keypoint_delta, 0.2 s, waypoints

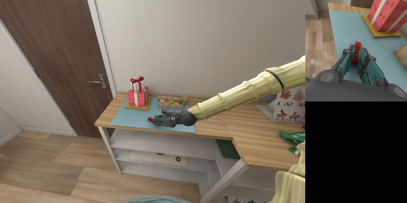R 26 501 488, -65 59 48, 60 0 80, 18. Camera 544, 0 58 81, 100 0 0

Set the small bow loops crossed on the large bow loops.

R500497500502500504497500496
